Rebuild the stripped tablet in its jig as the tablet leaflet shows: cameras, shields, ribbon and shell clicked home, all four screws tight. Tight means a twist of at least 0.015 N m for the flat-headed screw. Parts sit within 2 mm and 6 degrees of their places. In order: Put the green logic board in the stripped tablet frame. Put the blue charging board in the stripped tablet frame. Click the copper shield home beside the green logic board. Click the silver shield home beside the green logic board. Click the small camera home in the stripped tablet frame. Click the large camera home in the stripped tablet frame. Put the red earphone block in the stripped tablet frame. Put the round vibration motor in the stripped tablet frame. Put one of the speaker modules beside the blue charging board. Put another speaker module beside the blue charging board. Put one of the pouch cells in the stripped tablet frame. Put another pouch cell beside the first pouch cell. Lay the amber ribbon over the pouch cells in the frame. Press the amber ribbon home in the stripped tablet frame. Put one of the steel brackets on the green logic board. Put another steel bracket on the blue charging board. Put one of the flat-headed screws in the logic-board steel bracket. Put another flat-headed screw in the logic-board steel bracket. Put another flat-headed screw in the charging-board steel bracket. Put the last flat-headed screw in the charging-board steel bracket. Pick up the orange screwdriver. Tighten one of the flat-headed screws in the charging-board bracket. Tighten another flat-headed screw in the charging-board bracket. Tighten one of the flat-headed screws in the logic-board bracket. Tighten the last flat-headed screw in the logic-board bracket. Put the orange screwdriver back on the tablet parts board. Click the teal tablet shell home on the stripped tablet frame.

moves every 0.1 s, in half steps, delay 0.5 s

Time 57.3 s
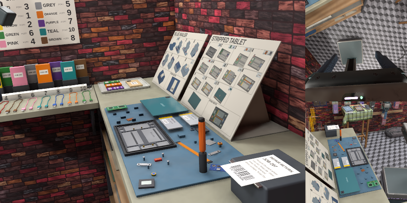C516 R420536377500600500496500400110e361417405

hold
B505500505
B517500517
B533501534
R506502502 B547502548
B554503555
B554503555
B548502548
B537501535
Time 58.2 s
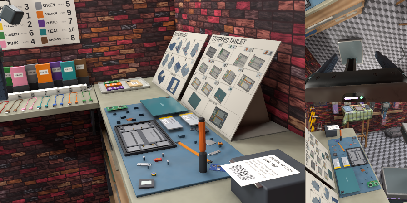C516 R425536379500600500499500400110e364417406

B521501520
R497498498
hold
hold
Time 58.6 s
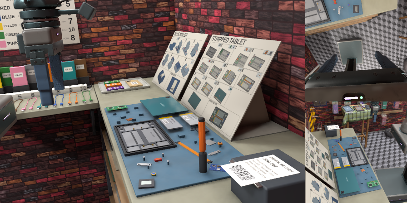C516 R455536398500600500516500401110e391417413

hold
hold
hold
E498500
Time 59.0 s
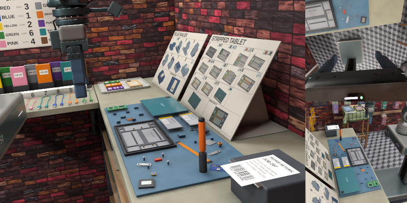C516 R460536402500600500520500402110e396417415

E481496
E452491
E422485
E405482
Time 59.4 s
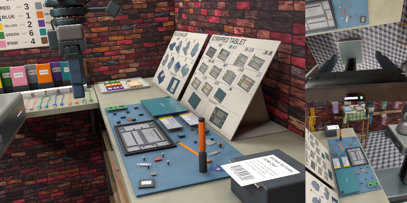C516 R460536402500600500520500402110e396417415

E411483
E437488
hold
hold
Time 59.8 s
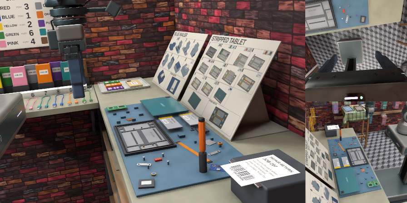C516 R460536402500600500520500402110e396417415

hold
hold
hold
hold
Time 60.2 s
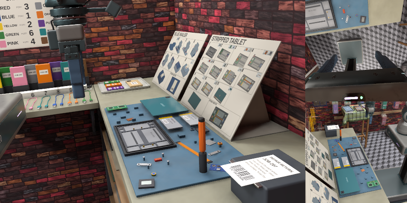C516 R460536402500600500520500402110e396417415

R499504514500496500500
R499510534500490500500
R498520562500480500500
R498526586500472500478
R497532600500466500500
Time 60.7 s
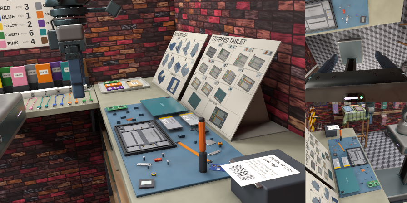C516 R460536402500600500520500402110e396417415

R497532604500462500500
R498532606500462500500
R498532608500462500500
R498532608502462500500
